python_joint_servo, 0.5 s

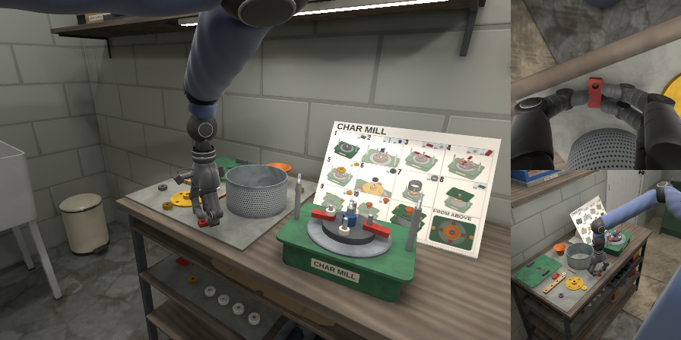R joints 93 33 -112 107 -69 -4 83, 706 -144 23, 0 0 -100, 18 98 0, 16, tips 0 -21 158, 15 17 160, -15 17 160. Torso joints 740. Base. Camera 351 -758 433, 61 71 -35, 76 -65 1
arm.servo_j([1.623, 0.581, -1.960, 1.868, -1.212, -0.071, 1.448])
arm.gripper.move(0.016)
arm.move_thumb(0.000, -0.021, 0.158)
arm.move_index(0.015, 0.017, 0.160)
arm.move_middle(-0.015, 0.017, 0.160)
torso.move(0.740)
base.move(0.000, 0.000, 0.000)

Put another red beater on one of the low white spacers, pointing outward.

arm.servo_j([1.710, 0.640, -1.960, 1.844, -1.241, 0.016, 1.290])
arm.gripper.move(0.001)
arm.move_thumb(0.000, -0.016, 0.156)
arm.move_index(0.015, 0.012, 0.158)
arm.move_middle(-0.015, 0.013, 0.158)
torso.move(0.741)
